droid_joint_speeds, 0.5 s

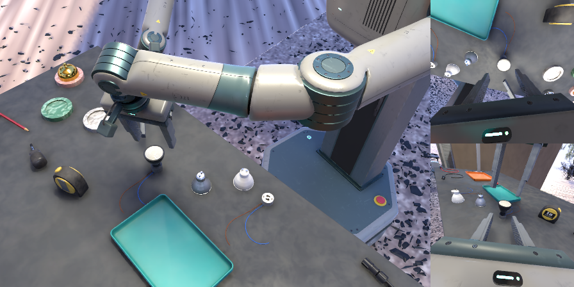R joints 60 55 -84 102 -45 13 -72, 660 -130 54, 44 83 -33, 89 -46 2, 52. L joints 89 2 -89 51 104 -91 -90, 694 -59 116, -21 -16 -96, 64 -76 -2, 74. Torso joints 638. Camera 896 484 763, -36 -53 -76, -83 56 0

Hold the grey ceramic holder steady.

[-0.01, 0.00, -0.01, 0.01, 0.00, -0.03, 0.01, 0.59, -0.01, -0.02, 0.00, -0.04, -0.01, -0.01, -0.04, 0.43, 0.000]
